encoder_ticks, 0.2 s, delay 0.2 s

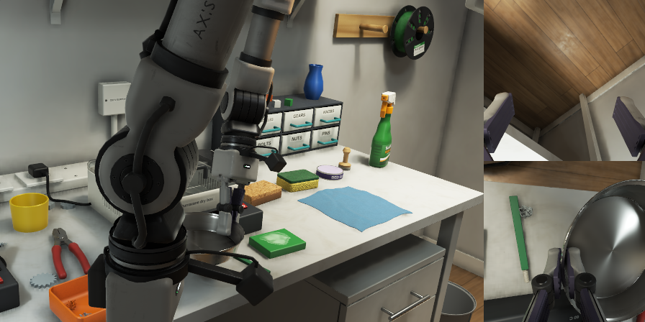R joints 108 6 97 63 -24 -29, 534 -205 77, 3 39 -92, 61 72 32, 5. L joints 115 0 95 0 -20 0, 564 248 124, 0 0 -100, 0 100 0, 96. Torso joints 733. Camera 470 631 477, 6 -95 -31, -99 -8 7
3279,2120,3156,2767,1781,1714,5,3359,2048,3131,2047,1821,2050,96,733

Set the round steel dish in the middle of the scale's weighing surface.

3308,2128,3178,2753,1781,1725,0,3360,2048,3133,2047,1823,2050,96,733
